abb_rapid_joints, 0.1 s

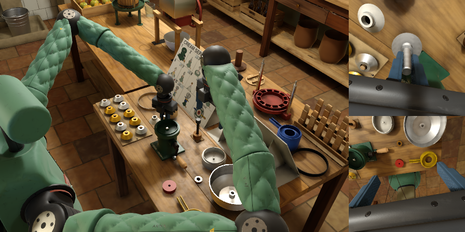R joints 120 47 -89 112 -62 103 -112, 634 -183 393, 0 0 -100, 0 -100 0, 110. L joints 121 43 -126 117 104 -68 89, 680 184 76, 0 0 -100, 41 -91 0, 15. Torso joints 467. Base. Camera 68 -828 1112, 42 64 -65, 84 -55 0
T_ROB_R: MoveAbsJ [120.0,47.5,-88.9,111.7,-62.4,103.4,-112.3], vmax, fine, tool0;
T_ROB_R: g_MoveTo 110.0;
T_ROB_L: MoveAbsJ [120.7,43.1,-126.4,117.4,103.8,-67.8,88.6], vmax, fine, tool0;
T_ROB_L: g_MoveTo 15.4;
Set_torso [467.0];
Set_base [0.0,0.0,0.0];

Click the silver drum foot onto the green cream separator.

T_ROB_L: MoveAbsJ [121.2,43.2,-125.8,117.5,104.4,-68.6,88.5], vmax, fine, tool0;
T_ROB_L: g_MoveTo 0.0;
